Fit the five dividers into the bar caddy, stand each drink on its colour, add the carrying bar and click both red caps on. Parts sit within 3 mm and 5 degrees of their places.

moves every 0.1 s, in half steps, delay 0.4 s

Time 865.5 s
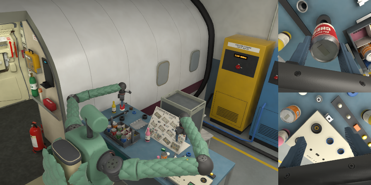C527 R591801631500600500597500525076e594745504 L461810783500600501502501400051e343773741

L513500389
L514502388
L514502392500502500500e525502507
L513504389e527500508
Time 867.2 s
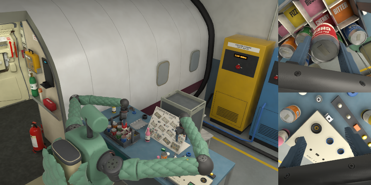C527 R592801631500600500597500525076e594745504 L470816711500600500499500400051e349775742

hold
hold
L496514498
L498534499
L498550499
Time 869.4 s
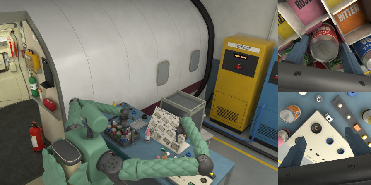C527 R591801631500600501597500525076e594744504 L470841711500600500499500400060e348783742

R424558489e506516520 L410438523500474500490
R427558491e506514525 L408444524500474500500
R432554491e506516525 L406446523499474502500
R449542492 L406446523499474502500
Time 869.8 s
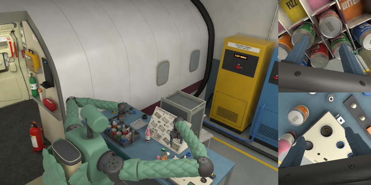C527 R579812630500600501597500526076e595748504 L462826713500600500509500400060e341779740

R464530492 L409444522500474500500
R481514494 L411446521500476500500
R495502496 L417450519500478500500
L434460514501482503500
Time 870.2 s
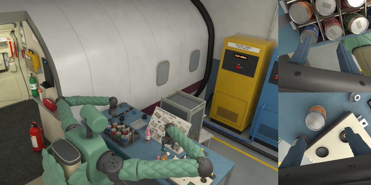C527 R563824628500600500597500525076e596751506 L442815718500600500528500404050e319775732

R501498498 L455470508501486503500
L480484504
L493494501500498500500
hold
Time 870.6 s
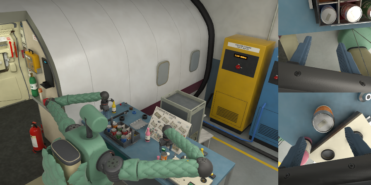C527 R560827627500600501597500525076e596752507 L422804723501600500545499411050e300773720

L500496496
hold
hold
R500498496
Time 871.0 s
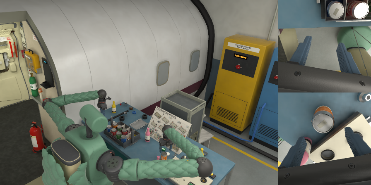C527 R560828627500600500597500525076e597753507 L418801725500600500549500413050e295772716

L502496496
hold
hold
L500496496
hold
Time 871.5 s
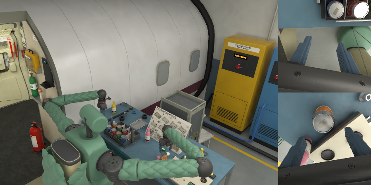C527 R560827627500600500597500525076e596753507 L418801724500600500549500413050e295772716

R498506499
R498522505498500499500
R495540511
R494552513
R496550509e505518527
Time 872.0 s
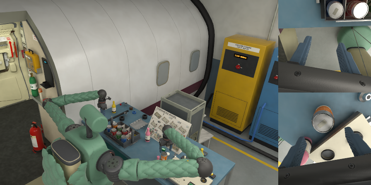C527 R560827627500600500597500525076e596753507 L418801724500600500549500413050e295772716

R497538501
R499524497
R500510496
R500504496
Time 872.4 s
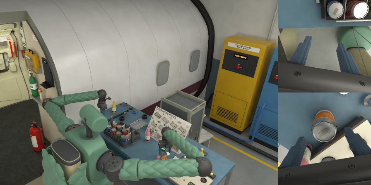C527 R559836630500600499597500525076e598756512 L418801724500600500549500413050e295772716

R501500498
hold
hold
R499498497500500500469
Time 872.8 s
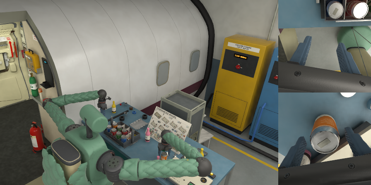C527 R559842630500600499597500525076e598758514 L418801724500600500549500413050e295773716

hold
hold
hold
hold
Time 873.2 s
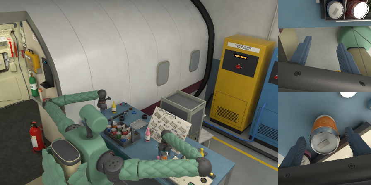C527 R559843630500600499597500525076e598758514 L418801724500600500549500413050e295773716

hold
hold
R500498496500500500492
hold
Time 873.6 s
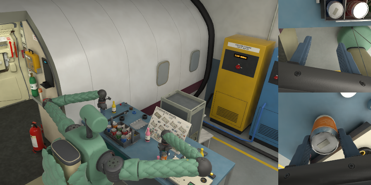C527 R559843630500600499597500525051e598758514 L418801724500600500549500413050e295773716

hold
R501476498
R499448497
R496418498e496466500
R495400502e494456504
R490392507e493456510
R487394509e493456510
R482394516e492456523
